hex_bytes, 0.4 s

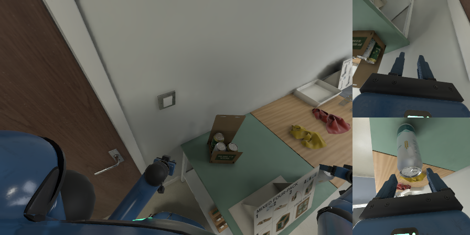R 814 739 259, 26 82 51, -89 0 45, 78. L -37 692 289, 17 82 55, -96 0 29, 36. Base. Camera 918, 0 76 65, 100 0 0

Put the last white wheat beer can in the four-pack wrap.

7FC8017FA80080080097B8008008008008008009EF800800800
